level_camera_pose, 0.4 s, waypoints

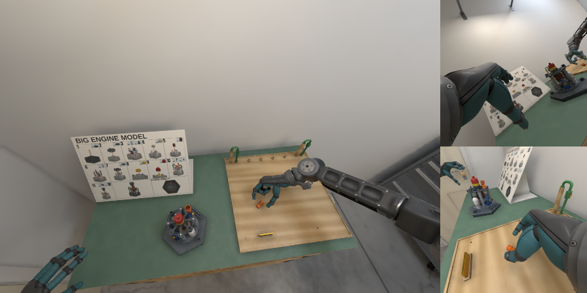R 170 668 249, -33 78 -53, -86 -1 51, 29, tips 15 16 125, 15 77 125, 6 43 74, -10 40 66. L -390 572 16, 34 64 68, -27 76 -58, 96, tips 15 12 123, 21 -106 124, 4 -106 125, -13 -107 122. Base. Camera 722, 0 78 62, 100 0 0
R543667312467578447414499551029t500500500i500500500m500500500r500500500 L403643254534564568473576442096t500500500i500500500m500500500r500500500 B500500500

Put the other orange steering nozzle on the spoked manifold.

R543668312450572452430499572029r500500499 L402643254
